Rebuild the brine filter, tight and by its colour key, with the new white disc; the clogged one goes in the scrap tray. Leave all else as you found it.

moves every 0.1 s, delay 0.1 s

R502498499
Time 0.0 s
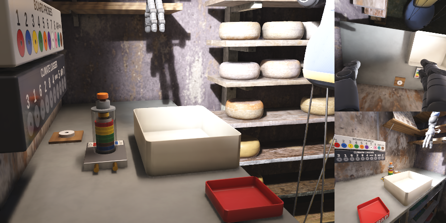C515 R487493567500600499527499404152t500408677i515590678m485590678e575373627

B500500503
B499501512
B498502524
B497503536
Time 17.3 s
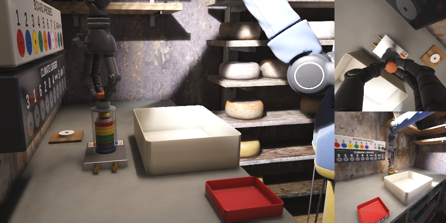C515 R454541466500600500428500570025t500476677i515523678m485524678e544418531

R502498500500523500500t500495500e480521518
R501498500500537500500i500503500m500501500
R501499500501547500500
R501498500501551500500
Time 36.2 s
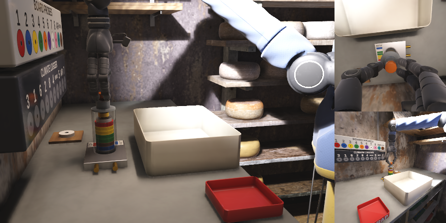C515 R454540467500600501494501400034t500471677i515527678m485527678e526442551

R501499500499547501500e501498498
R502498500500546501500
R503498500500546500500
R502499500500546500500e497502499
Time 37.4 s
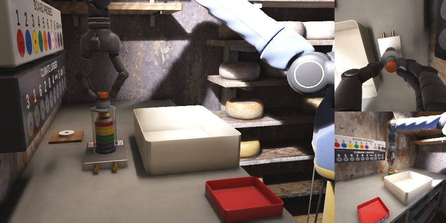C515 R455540466500600500400500502034t500471677i515527678m485527678e523446552

Rt500501500e499499497
R501499500500499500500t500506500i500496500m500496500e502495496
R501498500500498500500e504492494
R501498501500497500500t500506500i500496500m500496500e505491494
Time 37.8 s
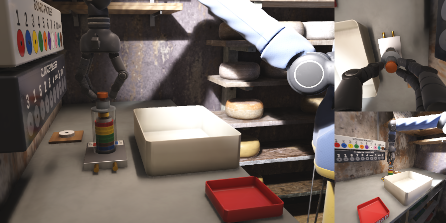C515 R455541466501600500400501501029t500474677i515526678m485526678e524444552

R501498501500495501500t500506500i500496500m500496500e504492495
R502498500500493501500t500501499i500496500m500496500
R501498501500491500500t500500499i500496500m500501500e495506501
R501499501500485500500t500504498i500499499m500498499
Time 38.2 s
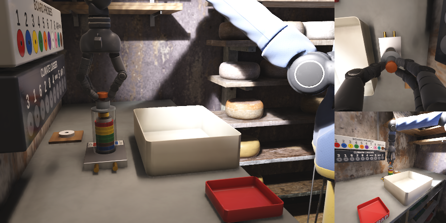C515 R455540466500600500400500493023t500477677i515523678m485523678e527440550

R501499501500478500500t500510497i500496498m500495498
R502498500500466500500t500512497i500495498m500494498
R501498501500455500500t500512496i500494498m500493498
R500497501500450500500t500512496i500493498m500492498e508487491
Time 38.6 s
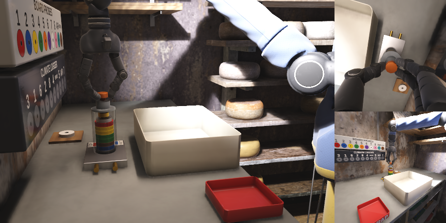C515 R455541467500600500411500455021t500478677i515522677m485522678e527440550

R500498500500450500500t500513496i500492498
R500498500500450500500
R500498500500449500500i500493498e509486488
R500498500500448500500
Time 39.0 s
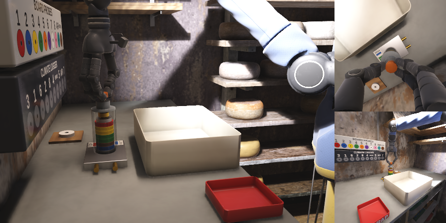C515 R454540467500600500464500407021t500478677i515521678m485522678e531434546

R500498499500448500500
R500498499500448500500e509486486
R501498499499447500500
R501498499499447500500
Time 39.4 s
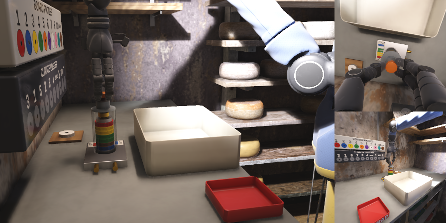C515 R454540467500600501539501408021t500478677i515521678m485522678e537427540

R501498499500447500500e511485481
R501498498500447500500
R502498498500447500500
R502498498500447500500
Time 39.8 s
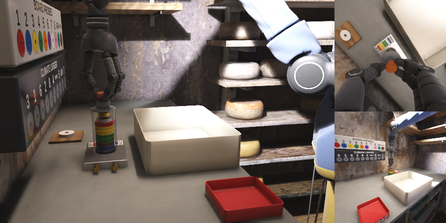C515 R453540467500600500592500461021t500478677i515521678m485522678e542420533

R502498499500448500500e506492485
R503498499499450500500e501498494
R503498499499452500500e497502499
R503498499500452500500e495503500
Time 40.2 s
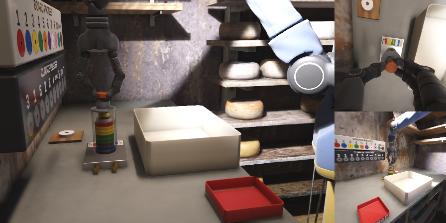C515 R453540466500600500594500534021t500478677i515521678m485522678e546416528

R503498499500452500500e494503499
R503498499500452500500e495503500
R503498500500452500500e495503500
R503498500500451500500e495503499
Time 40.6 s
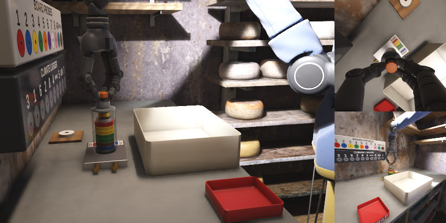C515 R453540466500600500550500587020t500479677i515521678m485522678e546416528

R503498500500452500500e495503499
R503498501500452500500e495503499
R503498501500452500500e495503499
R502498501500451500500e495503499
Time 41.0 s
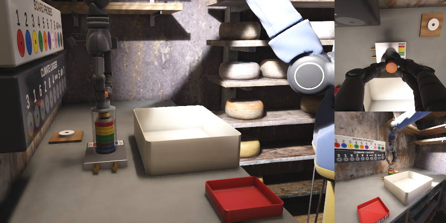C515 R454540466500600500481500598020t500479677i515521678m485522678e546416528

R502498501500451500500e495503499
R502498501500458500500e495503499
R501498501500475500500
hold
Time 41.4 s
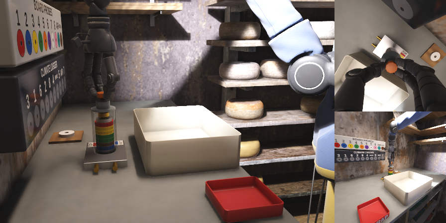C515 R454540466500600500426501568020t500479677i515521678m485522678e546416528

hold
R501498501500503500500t500511496i500493498e492506503
R501498501500506500500t500505498i500497499m500496499e488510509
R501498501500511500500t500499500i500501500m500501500e484515515
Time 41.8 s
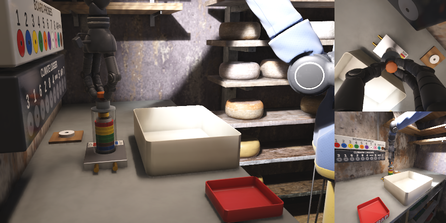C515 R454540466501600500426501567021t500479677i515521678m485522678e546416529

R501498501500518501500t500498500i500502500m500502500e479521520
R501498500501529501500t500498500i500504500m500503500e477525522
R501498500500538500500t500497500i500504500m500504500
R501499499500544500500t500494499i500505500m500504500
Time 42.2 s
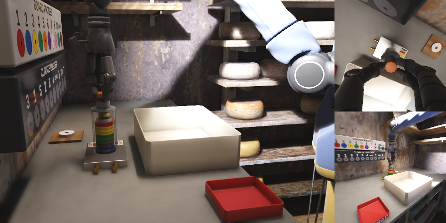C515 R454540466500600500451500587026t500475677i515524678m485524678e540423538

R501498499500548500500i500503500
R501498500501550500500t500497499m500501500
R501498501500548500500
R501499501500545500500t500501500
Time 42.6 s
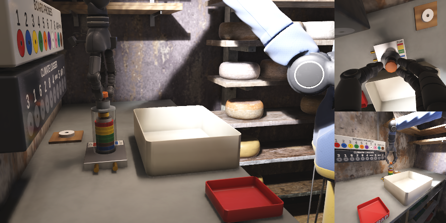C515 R454540466500600500519500598035t500470676i515527678m485527678e534430543

R501499501500546500500e491510503
R501499500500549500500
R501498500500551500500
R501498501500551500500
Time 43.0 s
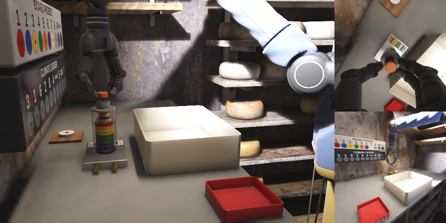C515 R454540466500600499578500563034t500471676i515527678m485527678e531435546

R501499501501551500500
R502498501501551500500
R502498501500551500500
R502498501500549501500
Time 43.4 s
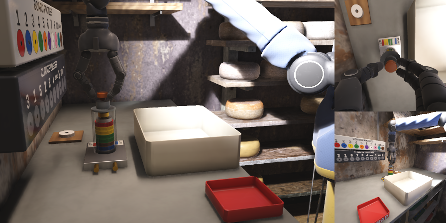C515 R454540467500600500600500493034t500471676i515527678m485527678e527441550

R502499501500547500500e498501498
R502498501500546500500
R502497500501545500500e496504499
R502499501500545500500e496504500
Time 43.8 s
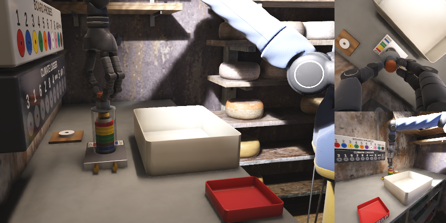C515 R454540467500600500573500431034t500471676i515527678m485527678e526443551

R502499501500545500500
R503498500500545501500e499501499
R502498500500546501500e501497496
R502498500500548500500
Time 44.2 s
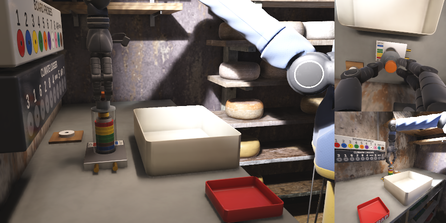C515 R454540467500600500515500401034t500471676i515527678m485527678e525444551

R503498500500549500500e496504501
R502499501500548500500e500498498
R502498500500546501500
R503498499500545501500e495507502
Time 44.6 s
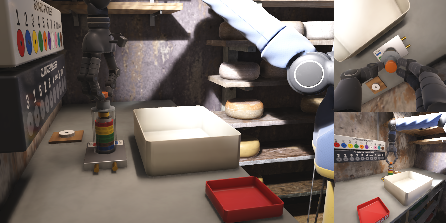C515 R454540467500600500447501415034t500471676i515527678m485527678e526442551

R502499500500545500500e500499497
R501498500500546500500e501498497
R502497499500547501500
R502498500500546501500
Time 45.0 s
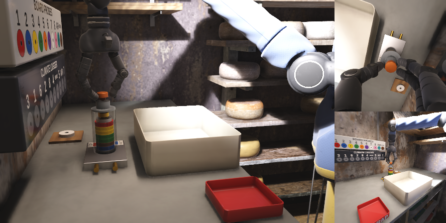C515 R454540467500600501406500466034t500471676i515527678m485527678e526442550

R501499501499531500500
R501499500500513500500
R502498499500502500500
hold
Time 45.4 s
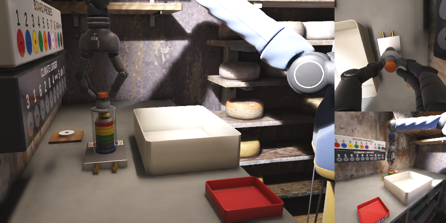C515 R454540467500600500400500503034t500471676i515527678m485527678e523446552

Rt500503500i500497500m500497500
R502499501500499500500t500505500i500495500m500495500e501496497
R502499500500498500500m500495500e504492495
R503498500500497500500t500505500i500495500m500495500e506490494
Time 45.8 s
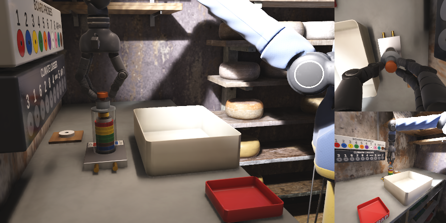C515 R454540466501600500400501501028t500474676i515525678m485524678e524445552

R502498500500496500500t500505500i500495500m500499500e505492495
R502498500500494500500i500499500e500498498
R501498500500491500500t500501499i500498499m500497499e496505502
R501498501500485500500t500505498i500495498m500493498
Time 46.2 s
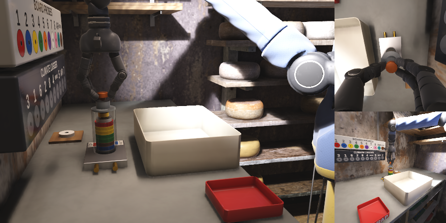C515 R455540466501600500400501494023t500478677i515523678m485524679e526441550

R501498501500478500500t500510496i500492497m500490497
R502498501500467500500t500512496i500492497m500490497
R502498501500456500500i500492498
R501498501500451500500
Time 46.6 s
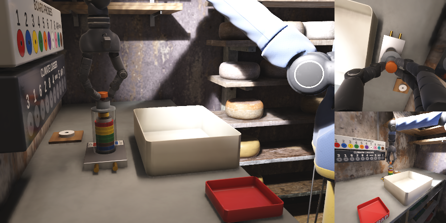C515 R455540467500600501410501456021t500478676i515521677m485522678e527440549

R501498500499450500500e508487491
R501498500499450500500
R501498500500449500500
R501498500500449500500
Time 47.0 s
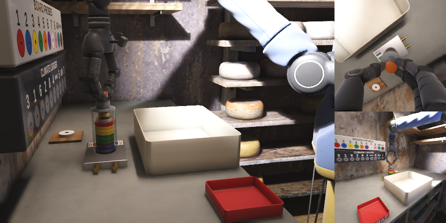C515 R454540467500600500462500407021t500478676i515520678m485522678e532434546

R501498499500448500500
R501498499500447500500e510485485
R501498499500447500500
R501498499500447500500
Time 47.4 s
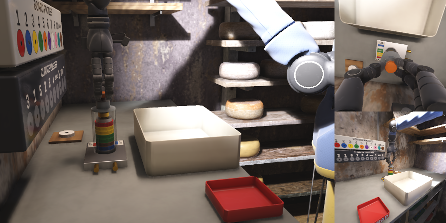C515 R454540467500600501537500407021t500477677i515520678m485521678e536427541

R501498499499447500500
R501498498499447500500e511486482
R501498498500447500500
R502497498500447500500
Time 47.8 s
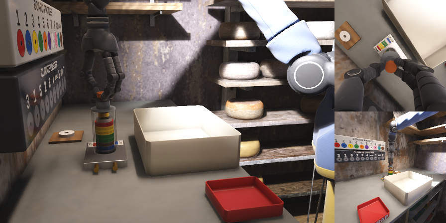C515 R454540467500600500591500459021t500477677i515520678m485521678e542420534

R502498498500448500500e505493487
R502498498499450500500e501498494
R503497498499452500500e497501499
R503498498500451500500e495503501
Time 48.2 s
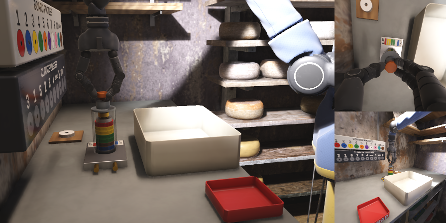C515 R453540467500600500595500532021t500477677i515520678m485521678e546416528

R503498498500451500500e495504500
R503498499500452499500e495504500
R503497499500452499500e495503501
R503497499500452500500e495503501
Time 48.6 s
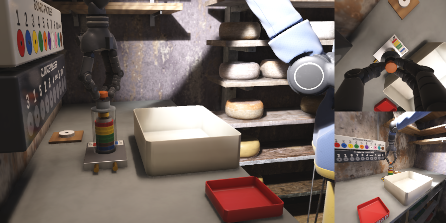C515 R454540466500600500551500586021t500477677i515520678m485521678e546416528

R503497499499452500500e496503501
R503497500500452500500e496503501
R503498500500451500500e495503500
R503498501500451499500e495503500
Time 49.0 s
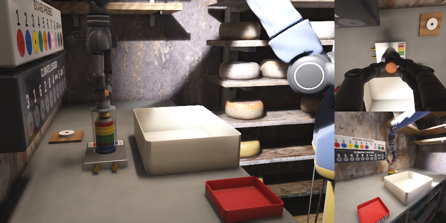C515 R454539466500600500483500599021t500478676i515520678m485522678e547415528

R502498501500452499500e495503500
R502498501500456500500e496503500
R502498501500473500500
hold
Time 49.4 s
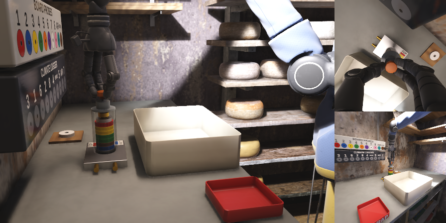C515 R454539466500600500427500568021t500478676i515520678m485522678e546416528

hold
hold
R502492499500501500500e493506506
R503485496500503500500e490510512
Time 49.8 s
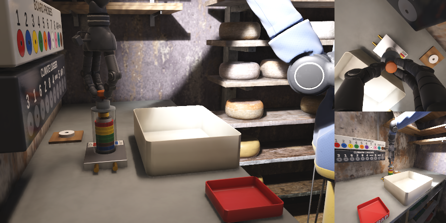C515 R455539466500600500425500566021t500478676i515520678m485522678e547415528

R508486486500509500500e483516515
R514491475500517500500e474523514
R520498461500525500500e462532512
R525502452500532500500e459533503
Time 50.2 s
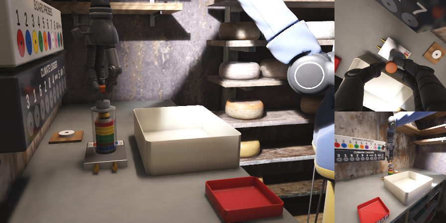C515 R458535458500600500437500578021t500478676i515520678m485522678e541421535

R526509449500536500500e465526489
R527515449500536500500e471519480
R527522450500536500500
R525527453499537500500
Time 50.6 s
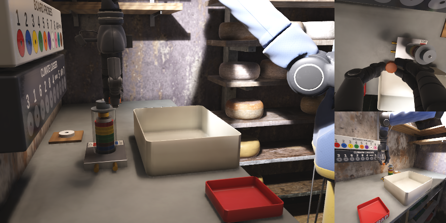C515 R469540437500600501484499599021t500478676i515520678m485522678e528431532

R524531455499537500500
R523532456499536500500
R522535457499536500500
R521538460498536500500
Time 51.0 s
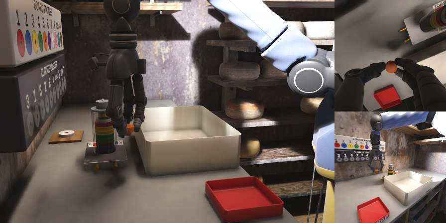C515 R478553417500600501537499593021t500478676i515520678m485522678e518437519

R520543464498536500500
R517546469498535500500
R514547475499530500500
R511543482499523500500
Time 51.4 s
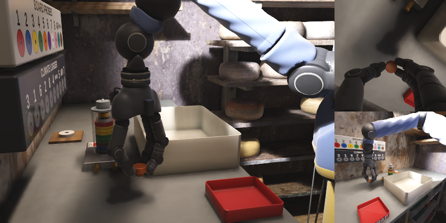C515 R485572403500600501578500563021t500478676i515520678m485522678e508446506

R507533490499513500500e484523488
R503522497
R501510501
hold
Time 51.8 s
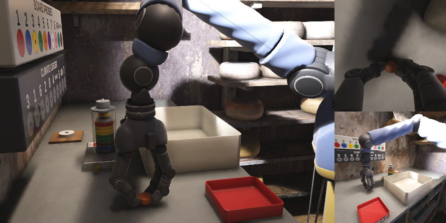C515 R487585399500600501587499549021t500478676i515520678m485522678e502454499

hold
Rt500506498i500497499m500496499
Rt500501500i500499500m500499500
R501499500t500498500i500501500m500501500
Rt500497500i500503500m500503500
Rt500496500i500504500m500504500
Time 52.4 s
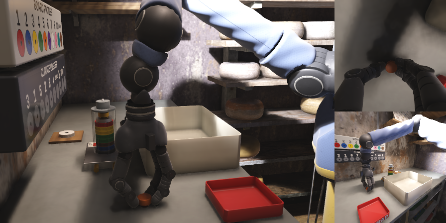C515 R487585399500600500587500550023t500477677i515521678m485523678e502455499

Rt500492500i500509500m500508500
Rt500485500i500516500m500515500
Rt500478500i500522500m500521500
Rt500476500i500525500m500524500
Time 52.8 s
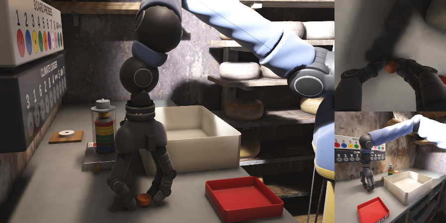C515 R487586399500600500587500550039t500468677i515529678m485531678e502455499

hold
hold
hold
hold
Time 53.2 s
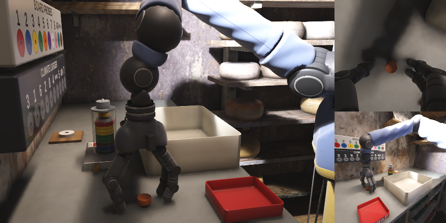C515 R487586399500600500587500550085t500446677i515553678m485553679e502455499

Rt500499500
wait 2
R501494500
R501488500
R501477502499502500500
R499465505499505500500
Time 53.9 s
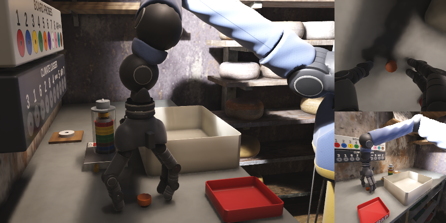C515 R487584399500600500587500550087t500444677i515554678m485554678e503454500

R496457513498513499500
R491454523496524499500
R487454532495532499500
R484456536494535499500
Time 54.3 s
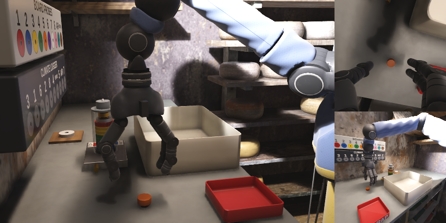C515 R485568404501600496595500532087t500444677i515554678m485554678e506451512

R483459539494536499500e501520557
R482463542494536500500e501525556
R481467544495536502500e503525552
R481468545495535503500
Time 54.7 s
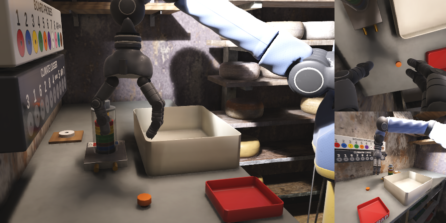C515 R477551420498599486598500481087t500444677i515554678m485554678e507459538

R482471543496533503500
R484476540497531503500e509512532
R484480537498529504500e514500527
R483485539498529505500e519494526
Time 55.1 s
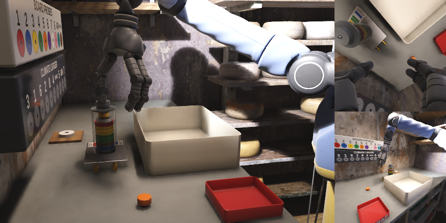C515 R469539438487597482578499437087t500444677i515554678m485554678e510467556

R482489543498530505500e523490526
R482494544498531505500e529479523
R481497543499530506500e536465516
R485498536500524505500e535461508
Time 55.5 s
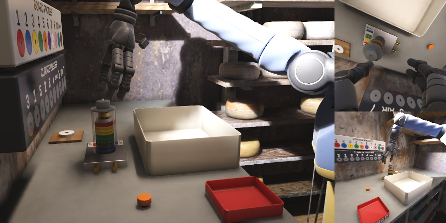C515 R460535455474596486544499410087t500444677i515554678m485554678e520462568

R491498525500516503500e528468502
R495498514500509502500e517480499
hold
hold
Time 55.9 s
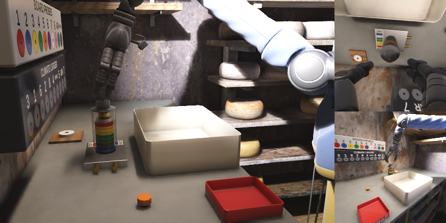C515 R455535467467594493519500402087t500444677i515554678m485554678e533448569

hold
hold
hold
hold
